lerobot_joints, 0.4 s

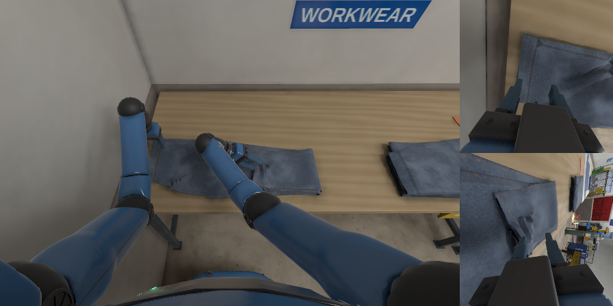R joints -32 37 49 -49 -113 24, 552 -99 888, 0 -82 -57, 0 -57 82, 37. L joints 10 30 82 2 -104 -9, 626 306 917, 14 0 -99, 0 -100 1, 57. Torso joints 685. Base. Head 0 55. Camera 103 0 1600, 57 0 -82, 0 -100 0
{"right_j1.pos": -32.4, "right_j2.pos": 36.5, "right_j3.pos": 48.8, "right_j4.pos": -48.6, "right_j5.pos": -113.0, "right_j6.pos": 23.9, "right_grip.pos": 40, "left_j1.pos": 10.1, "left_j2.pos": 30.1, "left_j3.pos": 81.8, "left_j4.pos": 1.7, "left_j5.pos": -104.0, "left_j6.pos": -9.4, "left_grip.pos": 60, "t1.pos": 685.1, "forward.pos": 0.0, "left.pos": 0.0, "turn_left.pos": 0.0, "pan.pos": 0.0, "tilt.pos": 54.9}

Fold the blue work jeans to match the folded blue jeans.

{"right_j1.pos": -31.8, "right_j2.pos": 33.8, "right_j3.pos": 55.4, "right_j4.pos": -48.7, "right_j5.pos": -112.7, "right_j6.pos": 20.7, "right_grip.pos": 82, "left_j1.pos": 10.1, "left_j2.pos": 30.6, "left_j3.pos": 80.7, "left_j4.pos": 1.6, "left_j5.pos": -103.8, "left_j6.pos": -9.5, "left_grip.pos": 60, "t1.pos": 685.1, "forward.pos": 0.0, "left.pos": -0.2, "turn_left.pos": 0.0, "pan.pos": 0.1, "tilt.pos": 54.9}
